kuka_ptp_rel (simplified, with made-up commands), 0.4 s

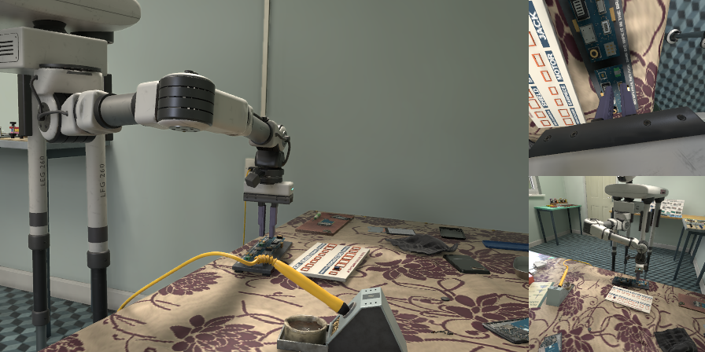R joints 8 97 -99 115 92 -79 -5, 530 334 57, 0 0 -100, -93 -38 0, 13. Torso joints 433. Base. Camera 1211 -631 332, -58 81 -12, 81 59 4

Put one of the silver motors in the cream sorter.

PTP_REL {A1 -0.45, A2 -0.46, A3 -0.60, A4 0.20, A5 -0.73, A6 0.35, A7 0.72}
SET_torso({t1 1.1})
